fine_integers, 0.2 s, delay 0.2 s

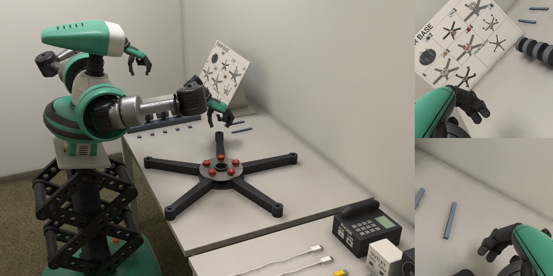R 567 -24 79, 1 2 -100, 95 -32 0, 52, tips 15 13 124, 24 80 125, 6 80 125, -10 40 66, -21 39 59. L 352 468 188, 0 0 -100, -97 25 0, 52, tips 15 -13 124, 24 -81 126, 6 -80 125, -10 -40 66, -21 -39 60. Base. Camera -121 -1693 954, 31 83 -46, 93 -37 -3
56694,-2434,7926,-25481,-18238,-296,5211,1484,1288,12433,2396,8019,12524,605,7980,12547,-957,4048,6594,-2148,3915,5924,35193,46797,18821,-19223,24814,27,5227,1511,-1327,12425,2359,-8073,12574,620,-8035,12541,-1024,-4038,6647,-2119,-3883,5977,0,0,0

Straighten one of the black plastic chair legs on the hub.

56532,-5556,10681,-26348,-16985,-286,5245,1492,1287,12433,2393,7980,12523,601,7998,12551,-957,4048,6604,-2131,3917,5931,35187,46801,18838,-19222,24808,21,5234,1469,-1341,12427,2367,-8111,12573,616,-8039,12537,-1029,-4047,6639,-2098,-3925,5962,-10,2,0
